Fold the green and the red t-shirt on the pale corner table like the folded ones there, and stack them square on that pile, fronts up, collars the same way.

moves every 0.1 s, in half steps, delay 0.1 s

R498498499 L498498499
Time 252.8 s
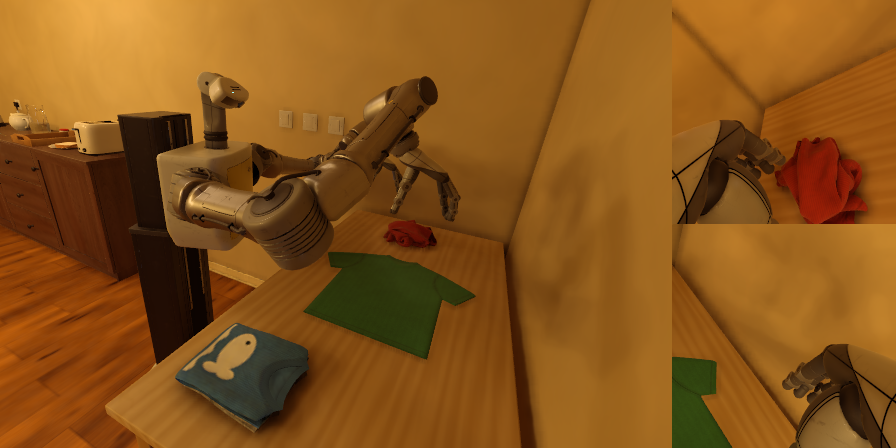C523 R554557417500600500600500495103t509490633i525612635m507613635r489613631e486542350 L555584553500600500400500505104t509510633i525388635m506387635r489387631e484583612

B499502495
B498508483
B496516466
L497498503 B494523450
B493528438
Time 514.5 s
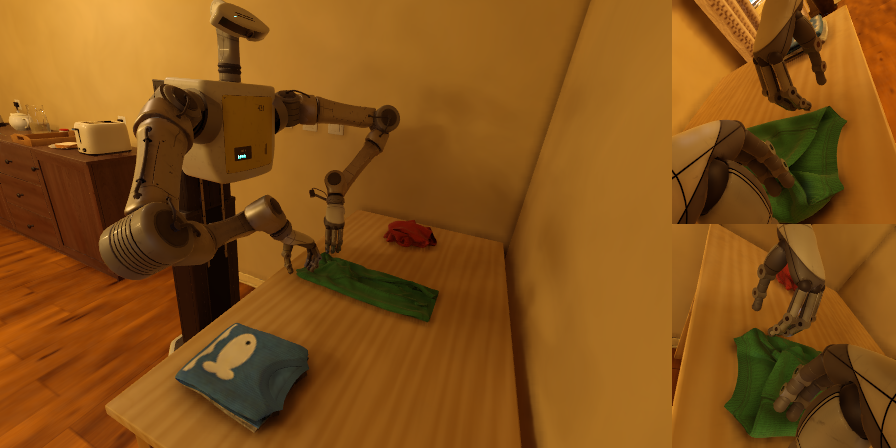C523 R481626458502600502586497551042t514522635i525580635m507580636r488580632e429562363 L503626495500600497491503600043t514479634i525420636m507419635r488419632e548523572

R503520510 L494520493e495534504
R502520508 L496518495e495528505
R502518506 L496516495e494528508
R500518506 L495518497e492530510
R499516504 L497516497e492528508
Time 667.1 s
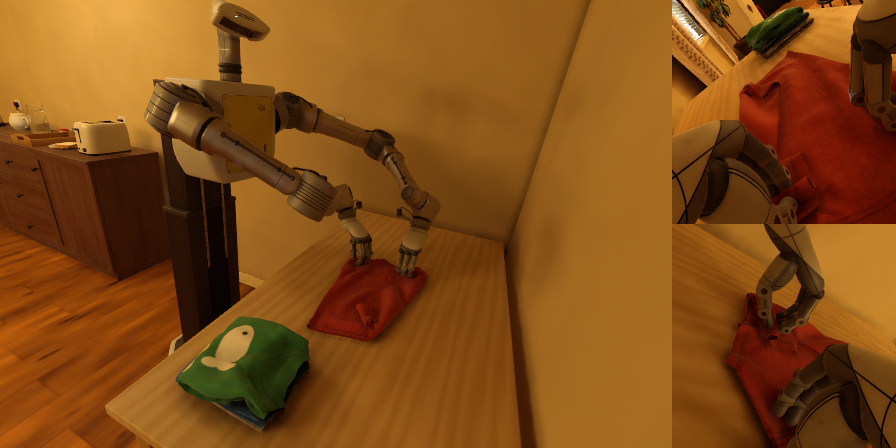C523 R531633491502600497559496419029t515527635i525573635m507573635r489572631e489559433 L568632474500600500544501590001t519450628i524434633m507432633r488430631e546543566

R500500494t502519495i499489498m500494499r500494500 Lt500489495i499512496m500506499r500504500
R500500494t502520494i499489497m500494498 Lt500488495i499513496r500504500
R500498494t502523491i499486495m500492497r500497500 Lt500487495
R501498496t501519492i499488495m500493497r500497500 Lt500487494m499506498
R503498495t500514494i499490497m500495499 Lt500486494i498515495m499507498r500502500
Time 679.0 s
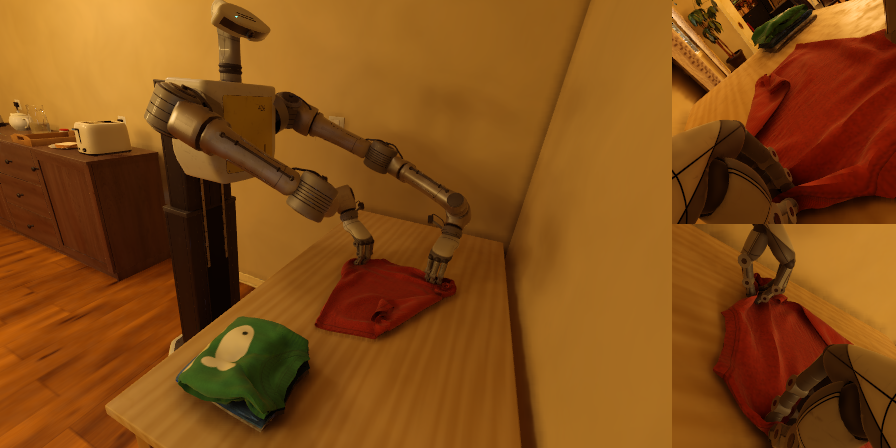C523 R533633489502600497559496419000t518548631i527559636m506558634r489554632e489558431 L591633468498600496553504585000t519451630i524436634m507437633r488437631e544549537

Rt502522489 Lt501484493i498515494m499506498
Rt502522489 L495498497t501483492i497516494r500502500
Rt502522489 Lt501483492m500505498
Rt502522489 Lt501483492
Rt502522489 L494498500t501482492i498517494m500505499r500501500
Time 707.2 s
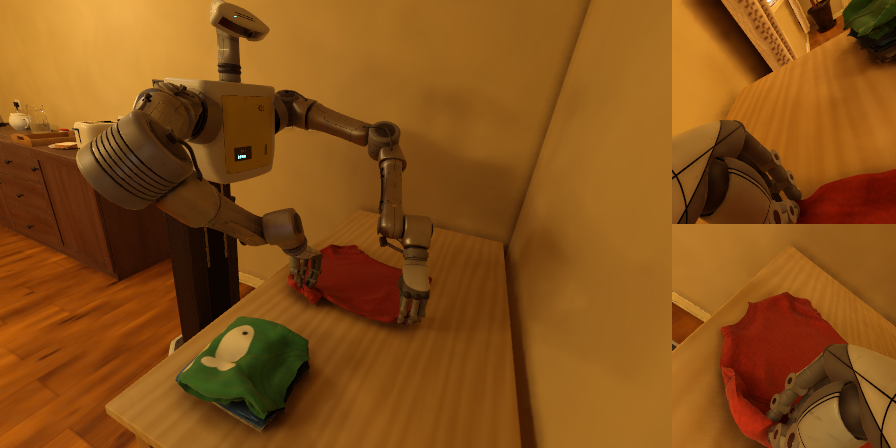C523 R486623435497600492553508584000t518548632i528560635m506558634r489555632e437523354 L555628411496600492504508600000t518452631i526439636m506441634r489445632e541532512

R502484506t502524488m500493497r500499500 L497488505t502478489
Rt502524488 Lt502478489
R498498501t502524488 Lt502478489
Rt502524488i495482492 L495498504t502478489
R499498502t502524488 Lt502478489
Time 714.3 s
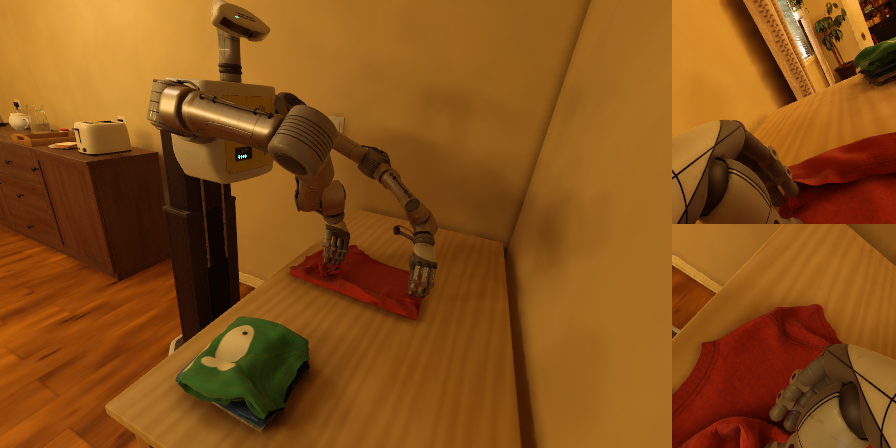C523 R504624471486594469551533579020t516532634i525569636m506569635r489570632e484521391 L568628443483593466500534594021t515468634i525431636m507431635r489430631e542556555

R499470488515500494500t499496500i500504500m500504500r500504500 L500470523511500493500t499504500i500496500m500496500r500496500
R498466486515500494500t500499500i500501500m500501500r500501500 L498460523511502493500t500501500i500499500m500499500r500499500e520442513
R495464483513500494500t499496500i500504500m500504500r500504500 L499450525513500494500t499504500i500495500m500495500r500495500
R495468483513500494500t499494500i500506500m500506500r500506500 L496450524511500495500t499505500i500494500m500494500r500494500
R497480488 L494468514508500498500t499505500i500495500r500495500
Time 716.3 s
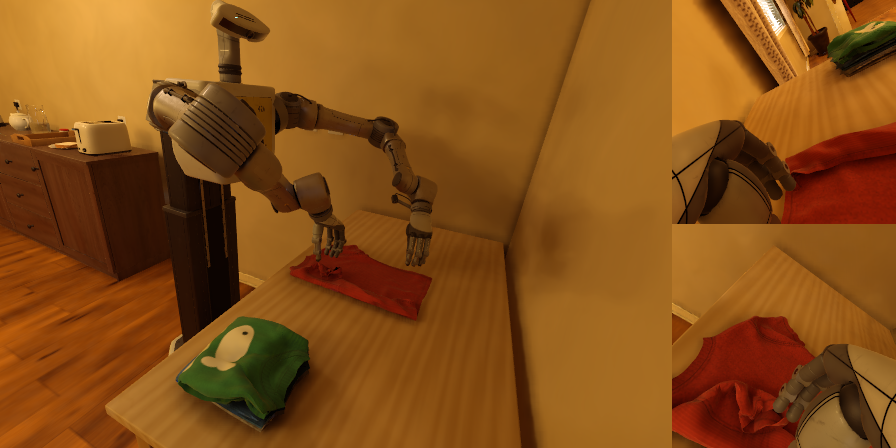C523 R498608447496599491558510581039t514523634i525579636m506579636r489579631e451513361 L565610462493599486510514598028t515470634i525426635m507425635r489425631e548527571

R496480424507508496500t500499500 L467478540513510494500t501488497i500507498m500504499
R500484434509508495500 L462482535511510495500t500500501i500502500m500501500
R508486446509508495500t500499500i500501500m500501500r500501500 L459486530511510495500t500501501i500501501m500504500r500502500
R515492456507508496500 L454492527511510495500t499501501i500499501m500501501r500503500
R526496466503508497500 L446498521509510495500t500501500i500499500m500500501r500501500
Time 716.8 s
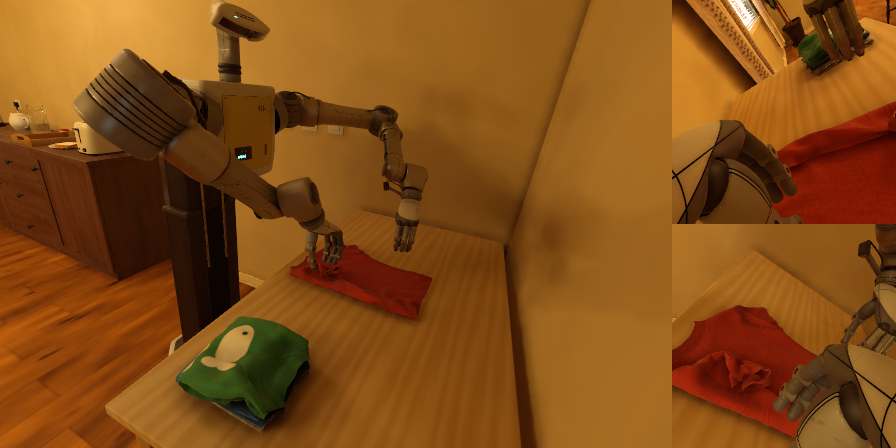C523 R498604430500600499564501577042t514522634i525580636m506580636r489580631e435507354 L557606472499600497519503598022t516467634i525430635m507429635r489429631e547520576

R534498472502508499500 L438500517504510499500t500499500i500502500m500502500r500502500
R543498474500508500500 L428504511500510500500t500498500m500501500
R550498472498508501500 L419508506500510500500t501489497i499506499m500504499r500502500
R556498468498508501500 L411510500500510500500t500500501i500501500m500502500e499520502
R559498467499508498500 L407510494501510502500t499500500i500501500m500501500r500502500
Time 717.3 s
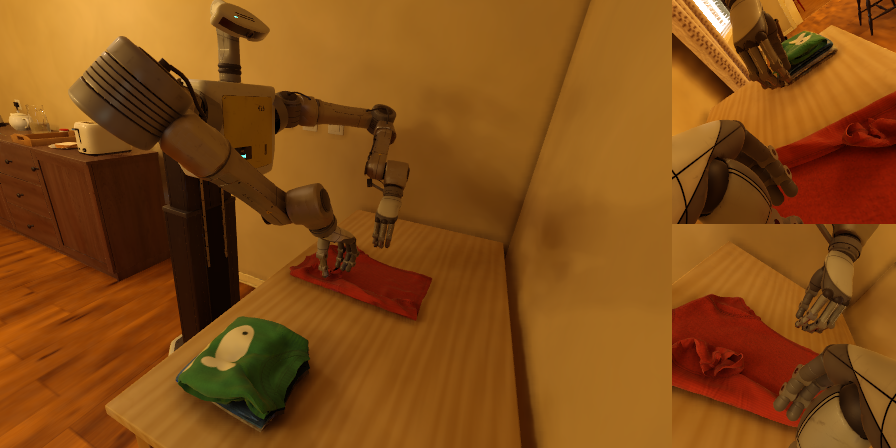C523 R509604422500600500569500572042t514522634i525580636m506580636r489581631e440502356 L540607475501600500528500596012t517461633i524434635m507431635r489432631e546522580

R561498467499508498500 L404512491501510502500t500494498i500504499m500503499
R563498466500508500500 L407514486498510501500t500501500i500501500m500502500r500502500
R563496466500508500500 L412514483498510501500t500498500i500501500m500501500
R562496468498508499500 L420516481500510500500t500493498i500503499m500502499r500502500
R559496471498508499500 L432516477500510500500t500502501i500500501m500502500
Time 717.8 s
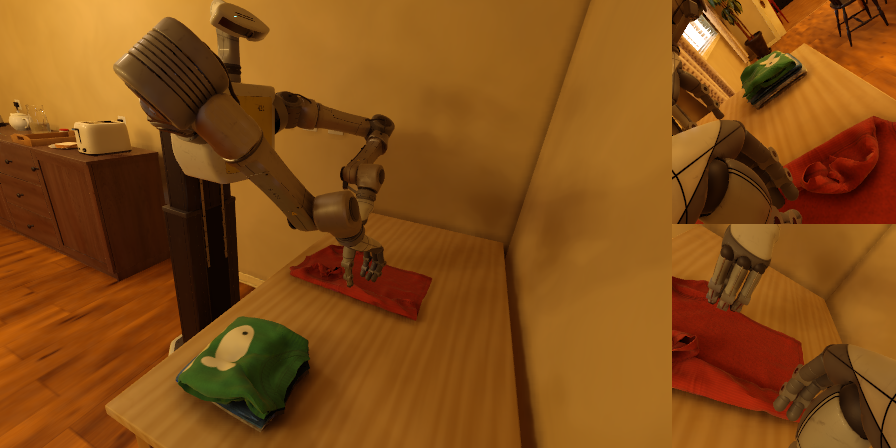C523 R525604413500600500574500567042t514522634i525580636m506580636r489581631e451496363 L517611472500600500536500593010t517461633i524435635m507434635r489434631e546534576

R555498474499508498500 L443514474500510500500t499499500i500501500m500501500
R552500479499508498500 L457514472502506499500t500493498i499505499m500503500
R550500484500506500500 L465516472506504498500t499503501i500501500m500501500r500501500
R551500490498506501500 L467516472508502498500t499500500i500501500
R553500498498506499500 L469516471507502496500t499497500i500502500m500501500
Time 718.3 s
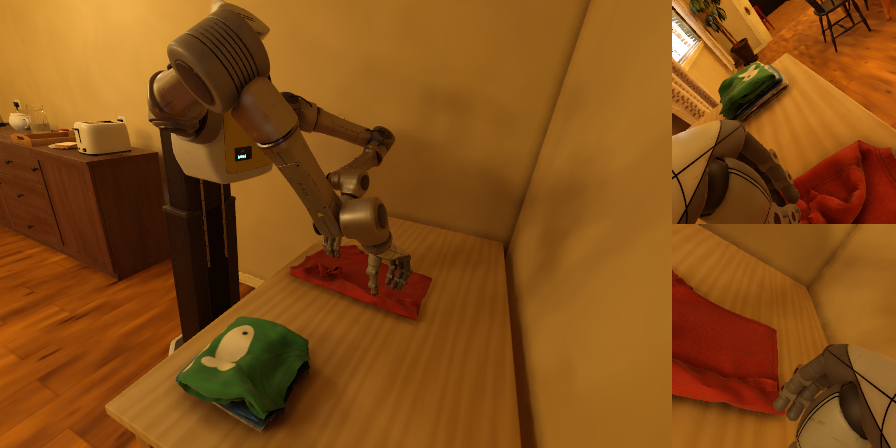C523 R540604407500600500578500563042t514522634i525580636m506580636r489581631e464490374 L505615466501600503542497591003t517457633i524439634m507437634r489436631e546543565

R553506504 L471518471507502496500t499503501i501498501m500499501
R552506507499504498500 L473520470507504496500t500499500i500501500m500501500
R553504512500506500500 L475520470507504496500t499506502i501498501m500500501
R549506513 L479518470507502496500
R530502510 L486510481
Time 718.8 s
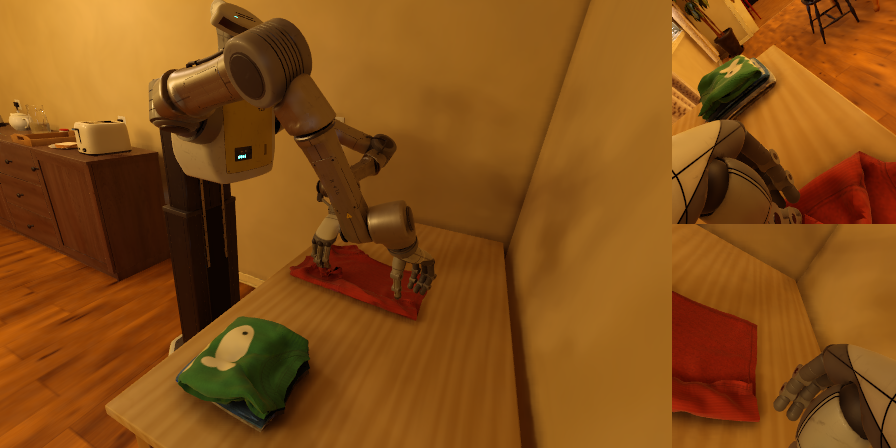C523 R554606408500600500581500559042t514522634i525580636m506580636r489581631e477490387 L498620458505599510544489589006t517459634i525438635m507437635r489436631e545548551

R509500504 L494504493
R498498501499502498500
hold
hold
hold
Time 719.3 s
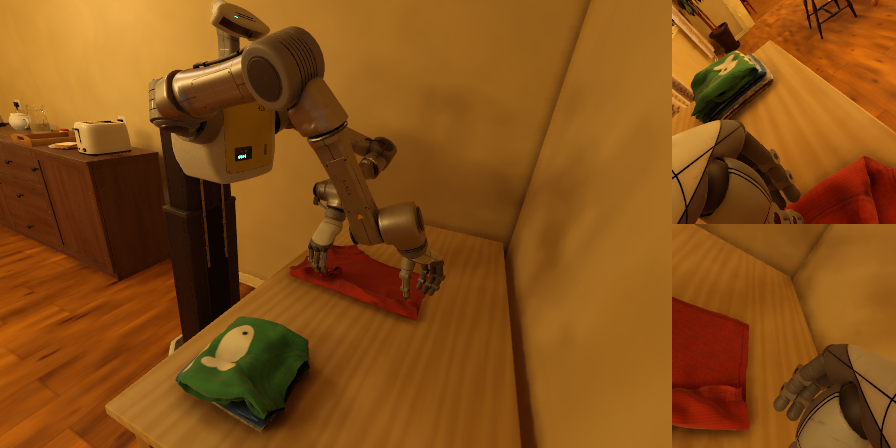C523 R557606408500600500581500558042t514522634i525580636m506580636r489581631e478491387 L497622456505599511544488589008t517461635i525438635m507437636r489436631e545549549

hold
hold
R495498504 L501500504
hold
hold
hold
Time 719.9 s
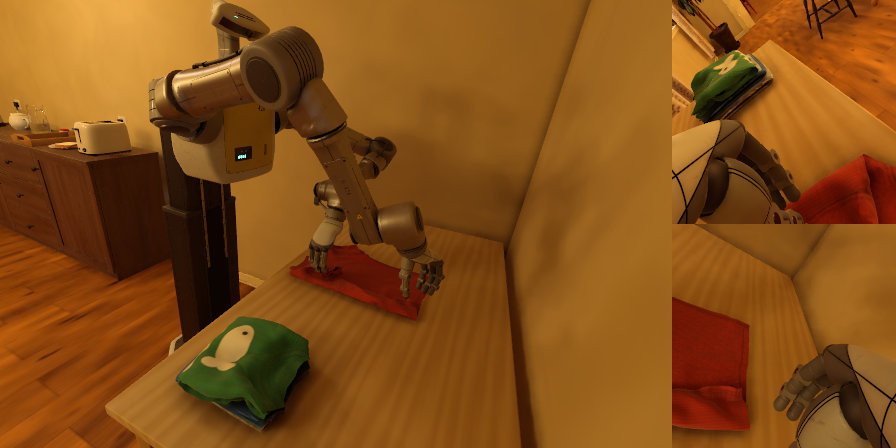C523 R557606409500600500581500558042t514522634i525580636m506580636r489581631e477491387 L498622457505599511544488589008t517461635i525438635m507437636r489436631e545549550

L496512499502500499500m500501500r500501500
L496524499504500499500
L494530500505500496500
L496528499505500496500t500499500i500501500r500501500
L496524499505500496500
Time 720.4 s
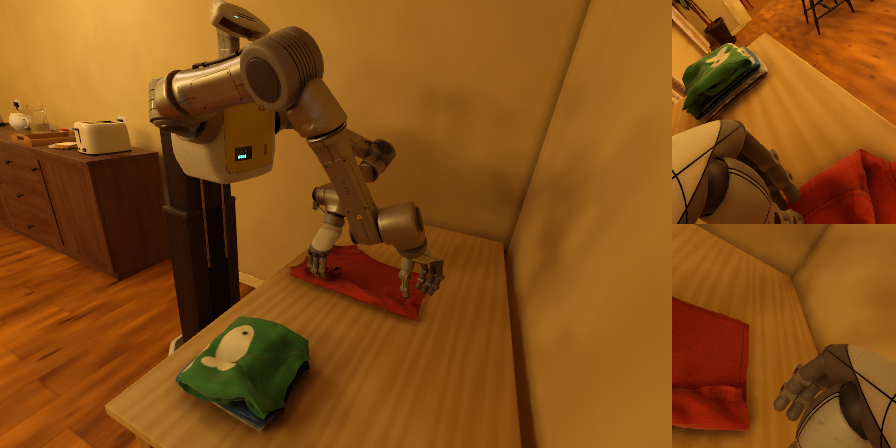C523 R557606409500600500581500558042t514522634i525580636m506581636r489581631e477491387 L497627457507599514543484589007t517461635i525438635m507438636r489437631e544552547

L496518499505500496500m500501500
L496514501505500496500
L496508501506500498500t500501500i500499500m500499500r500499500
L499502502500500500500t499503500i500496500m500497500r500497500
L502500506494500502500t500501500i500499500m500499500r500499500
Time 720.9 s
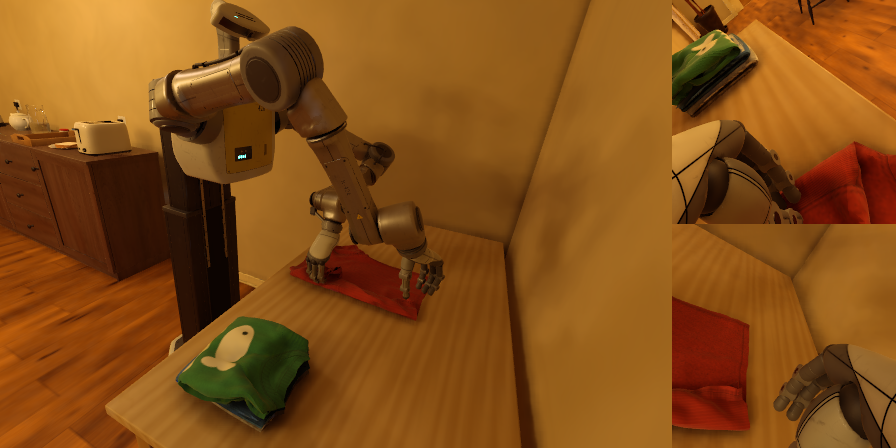C523 R557606409500600500581500558042t514522634i525580636m506580636r489581631e477491387 L497631456508598518543480588008t517461635i525438635m507437636r489437631e543553544

L503498510492500502500t499503500i500496500m500497500r500497500
L504498513493500504500t500501500i500499500m500499500r500499500
L504498513491500505500t499504500i500496500m500496500r500496500
L504500513491500505500t500501500i499500500m500499500r500499500
L503500512t499504500i500497500m500497500r500497500
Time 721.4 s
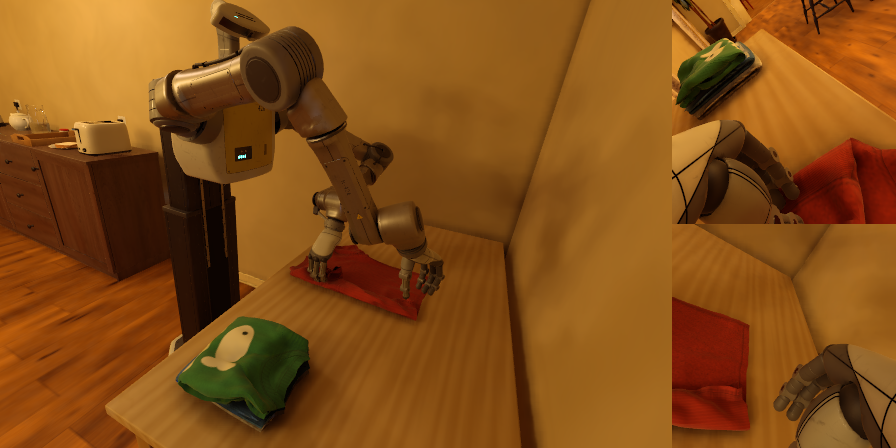C523 R557606409500600500581500558042t514522634i525580636m506581636r489581631e477491387 L498631459505599511544488589015t516465635i525434635m507434636r489433631e543555552

L503498510496500501500t500500499i500499500m500499500r500499500
L503498510496500501500t499504500i500496500m500496500r500496500
L503498512496500501500t500501500i500499500m500499500r500499500
L503498512496500501500t499504500i500497500m500497500r500497500
L503500510497500503500t500501500i500499500m500499500r500499500
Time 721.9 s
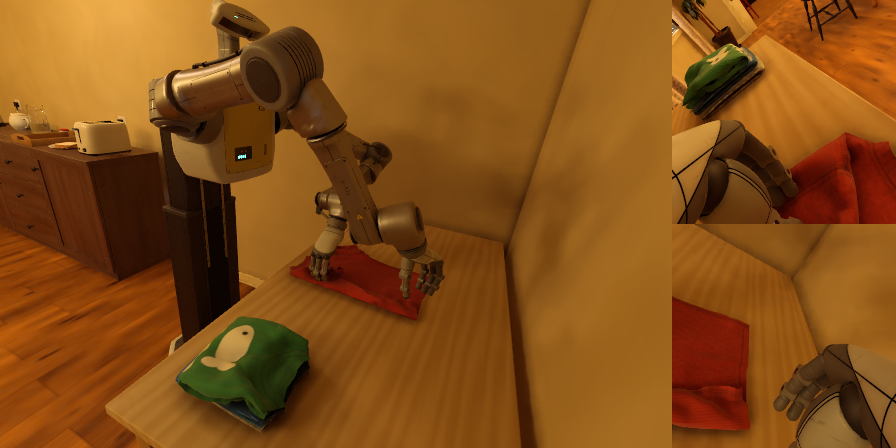C523 R557606409500600500581500558042t514522634i525580636m506581636r489581631e477491387 L499631461504600507544492590021t516468635i525431635m507431636r489430631e543555557

L503500512497500503500t499504500i500496500m500496500r500496500
L503500512496500501500t500501500i500499500m500499500r500499500
L503498512t499504500i500496500m500496500r500496500
L503498512498500501500t500501500i500499500m500499500r500499500
L503500512496500501500t499504500i500496500m500496500r500496500
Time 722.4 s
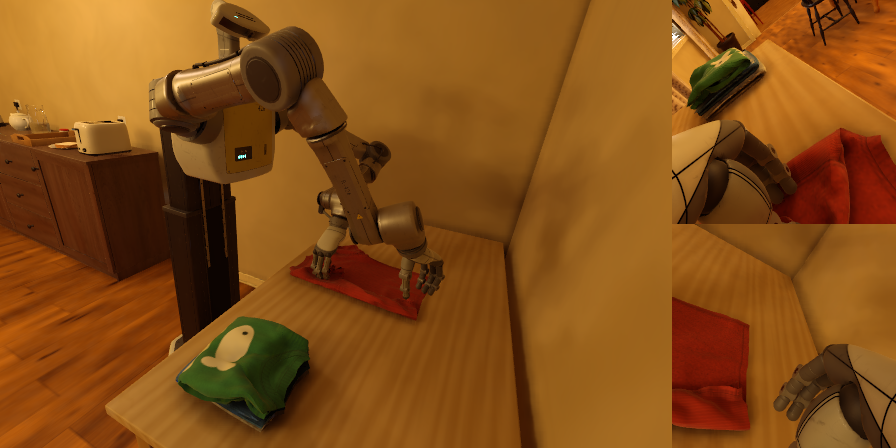C523 R557606409500600500581500558042t514522634i525580636m506581636r489581631e477491387 L500631464502600505544495590029t515472634i525427635m507427636r489426631e542554562

L503500512t500501500i500499500m500499500r500499500
L503500510498500501500t499504500i500496500m500496500r500497500
L503500510t500501500i500499500m500500499r500500501
L503500510499500502500t499504500i500497500m500497500r500496500
L503500510t500501500i500499500m500499500r500499500
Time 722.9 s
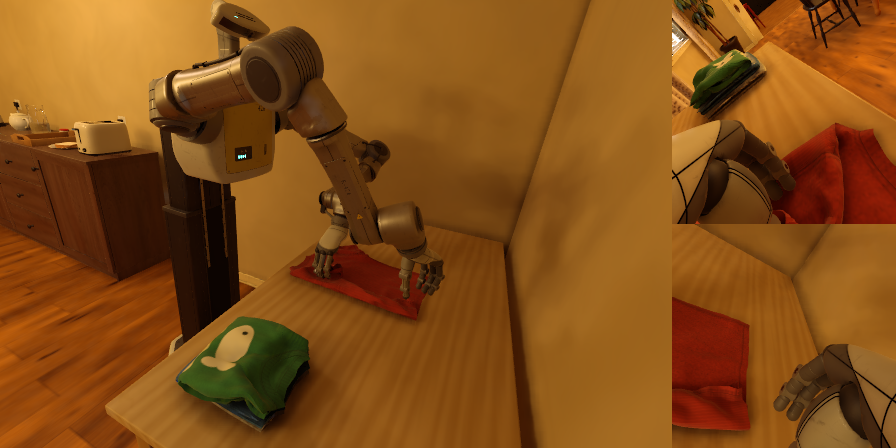C523 R557606409500600500581500558042t514522634i525580636m506580636r489581631e477491387 L501631466501600503544497590034t514474634i525424635m507424635r489423632e542554565

L502500508t499504500i500496500m500496500r500496500
L500498508t500501500i500499500m500499500r500499500
L502498508t499504500i500497500m500496500r500496500e503490503
L502498508498500501500t499506500i500494500m500494500r500494500e503490503
Lt498510500i500491500m500491500r500491500e502492501
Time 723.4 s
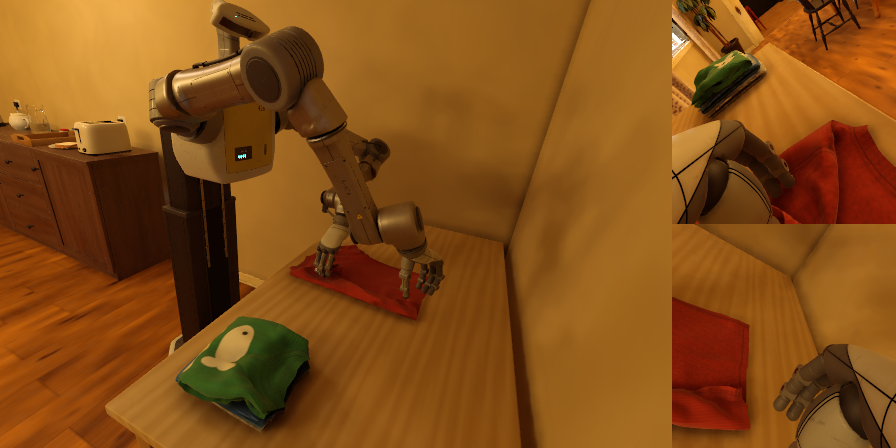C523 R557606409500600500581500558042t514522634i525580636m506581636r489581631e477491387 L503631468501600502544498590044t514479634i525419636m507419635r488418632e542552567

Lt498511500i500489500m500489500r500490500
Lt498511499i500489500m500489500r500489500
Lt498511499i500489500m500489500r500489500
Lt498511500i500489500m500489500r500489500
Lt498512500i500489500m500489500r500489500
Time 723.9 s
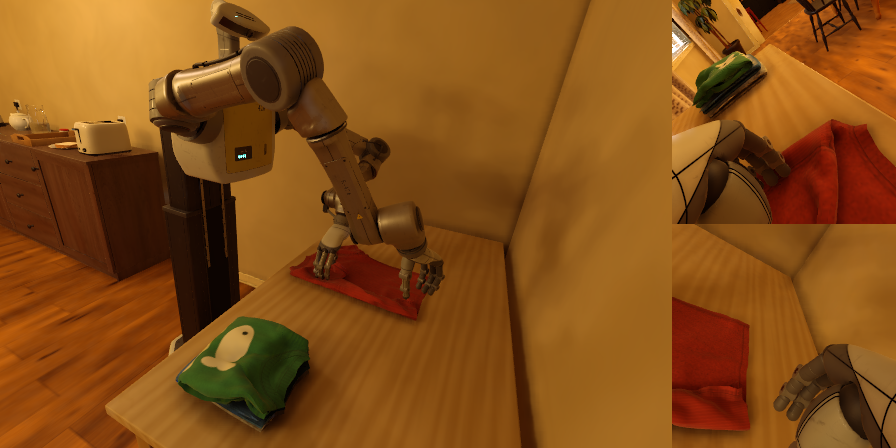C523 R557606409500600500581500558042t514522634i525580636m506581636r489581631e477491387 L503631468500600501544499590078t511496634i525402636m507402635r488401632e542552568

Lt498511500i500490500m500489500r500489500
Lt498510499m500489500r500490500
L496500499i500494499
hold
L498498501
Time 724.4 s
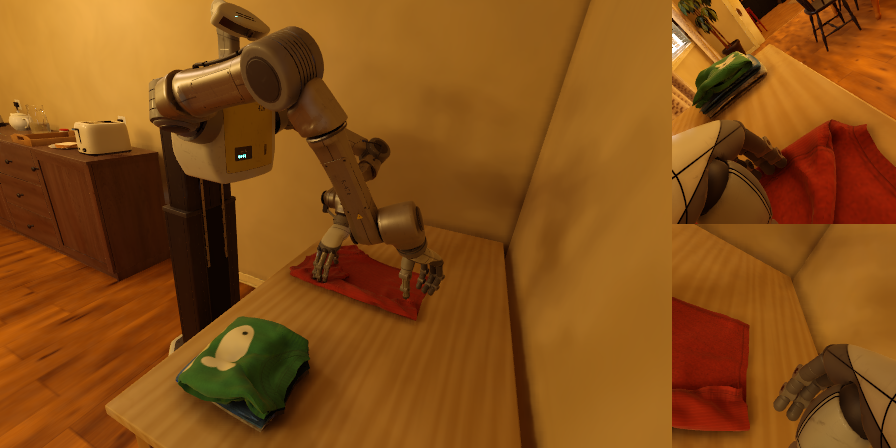C523 R557606409500600500581500558042t514522634i525580636m506580636r489581631e477491387 L502631468500600501544499590104t509510633i525389635m507388636r488388632e542553567

hold
hold
R499500502 L498496501t500499501i500501501m500502500r500501500
R502500514 L498482501
R505502526500498500500t500499500 L499466502t500497501i500503501
R508504535 L499458504t500499500i500501500m499500500r500503500
